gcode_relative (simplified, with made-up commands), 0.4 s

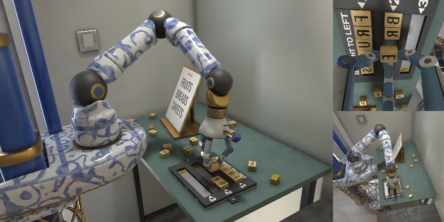R 351 -221 68, -14 0 -99, -89 44 12, 29, tips 0 -24 146, 22 13 147, -15 9 145. Base. Camera -68 -804 523, 40 84 -36, 89 -46 -8

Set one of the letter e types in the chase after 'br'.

G91 G1 X-5.6 Y-2.0 Z-3.9 A-0.4 B0.1 C-2.7 S13.6
